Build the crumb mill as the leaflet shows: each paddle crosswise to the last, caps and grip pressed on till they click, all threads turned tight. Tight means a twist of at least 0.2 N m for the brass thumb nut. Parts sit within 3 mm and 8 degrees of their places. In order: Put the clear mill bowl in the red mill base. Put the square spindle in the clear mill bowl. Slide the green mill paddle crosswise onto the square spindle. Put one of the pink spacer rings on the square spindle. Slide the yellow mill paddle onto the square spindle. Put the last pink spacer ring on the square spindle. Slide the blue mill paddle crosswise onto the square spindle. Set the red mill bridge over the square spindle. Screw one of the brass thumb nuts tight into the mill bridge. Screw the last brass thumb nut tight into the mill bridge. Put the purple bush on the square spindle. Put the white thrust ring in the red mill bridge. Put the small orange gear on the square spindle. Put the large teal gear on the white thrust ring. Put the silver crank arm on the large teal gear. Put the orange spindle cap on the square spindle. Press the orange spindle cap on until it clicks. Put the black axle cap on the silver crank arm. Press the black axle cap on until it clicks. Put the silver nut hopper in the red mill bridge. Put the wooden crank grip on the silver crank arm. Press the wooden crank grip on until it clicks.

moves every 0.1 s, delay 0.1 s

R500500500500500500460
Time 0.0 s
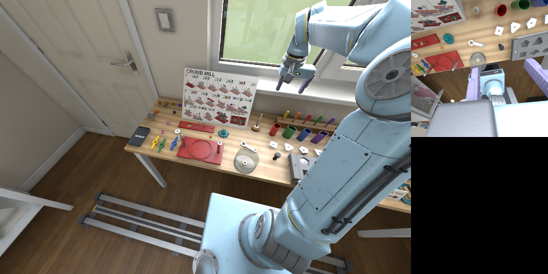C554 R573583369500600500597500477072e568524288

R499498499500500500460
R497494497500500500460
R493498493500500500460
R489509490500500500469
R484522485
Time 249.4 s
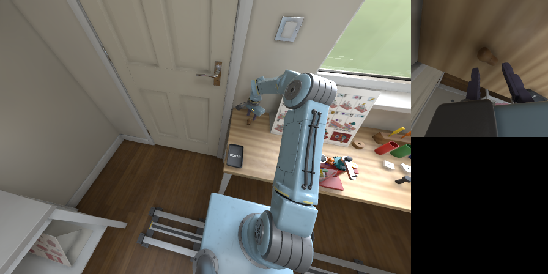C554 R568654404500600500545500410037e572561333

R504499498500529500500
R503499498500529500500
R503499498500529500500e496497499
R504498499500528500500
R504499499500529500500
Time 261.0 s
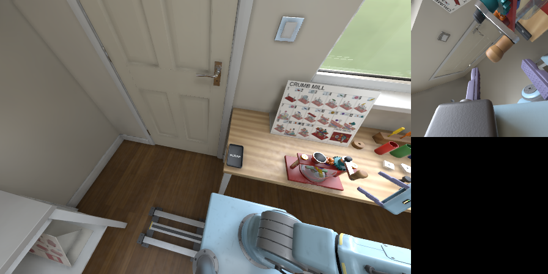C554 R644612294441507581466588468068e624551223

R501509495519503479500
R500508496517503481500e503516476
R500507497514502483500
R500505498510501488500
R500503499506501493500
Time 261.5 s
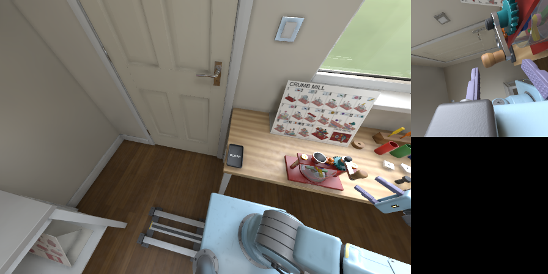C554 R644616292446501584497600497068e626558213

R500501499503501497500
hold
R500501500
R500500500500500500500
R500500500
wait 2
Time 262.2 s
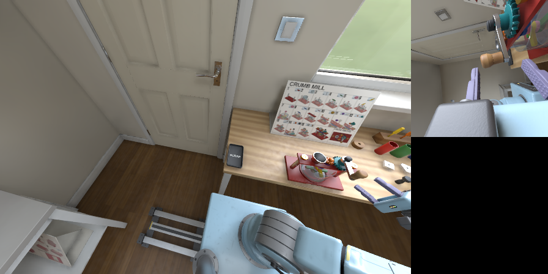C554 R644617292447500585500600500068e626559211

R497500505
R493499512500499500500
R490499516
R490500517
R491501514
R494502509
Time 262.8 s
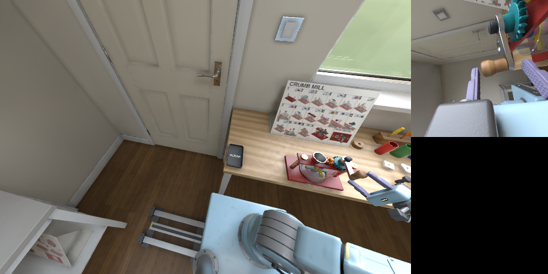C554 R640616299446500584500600500068e627558216

R497501504
hold
hold
hold
R500501501500500500460
R499501501500500500460
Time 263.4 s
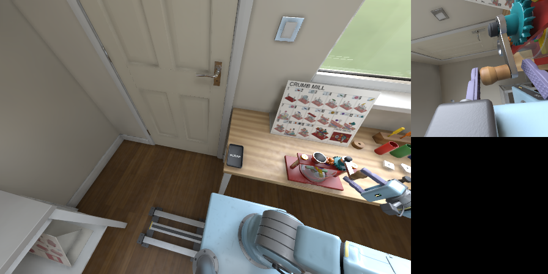C554 R639617300446500584500600500068e627558217

R499500501500500500460
R500499500500500500460
R500500500500500500460
R500500500500500500460
R500500500500500500460
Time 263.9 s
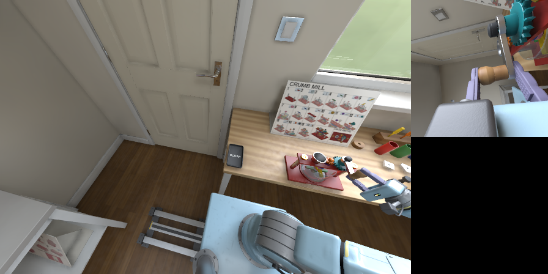C554 R638617300446500584500600500050e627557217

R500500500500500500460
R500500500501500500460
hold
hold
hold
R500499500500500500522
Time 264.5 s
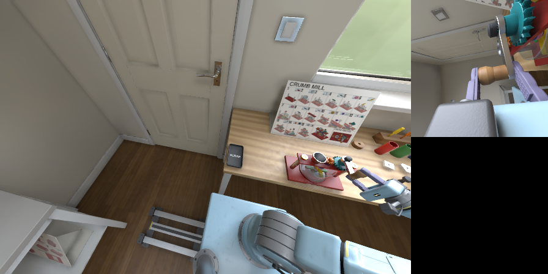C554 R638617300446500584500600500050e627558217

hold
R500500500
hold
R501500499
R503499496
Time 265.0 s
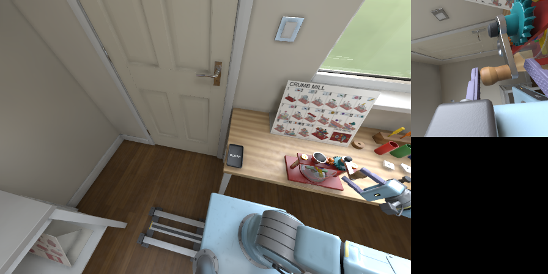C554 R638617300446500584500600500072e627558217

R506498490
R511497482
R515495475
R517490473
R516486475
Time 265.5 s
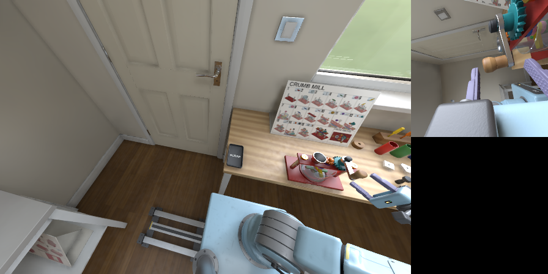C554 R644615292446500584500600500072e625558211

R511487482
R507491489
R503495495
R501499499
hold
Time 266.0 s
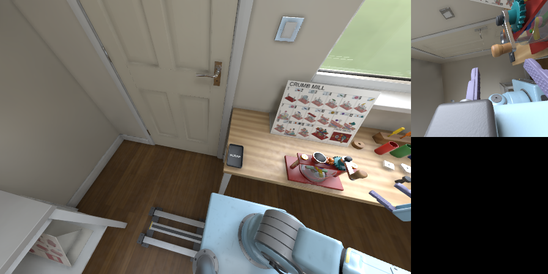C554 R648610285446500584500600500072e623558208

hold
hold
hold
hold
hold
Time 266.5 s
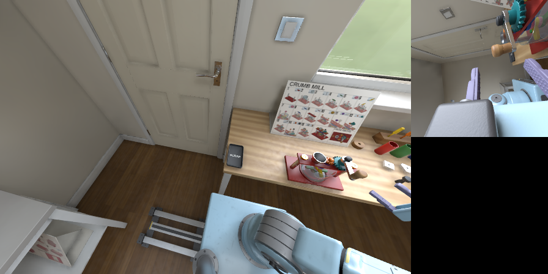C554 R649610285446500584500600500072e623558208

hold
hold
hold
hold
hold
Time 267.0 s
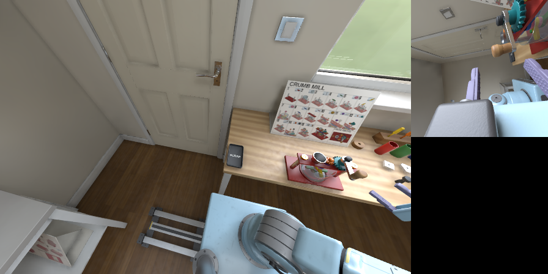C554 R649610285446500584500600500072e623558208

done
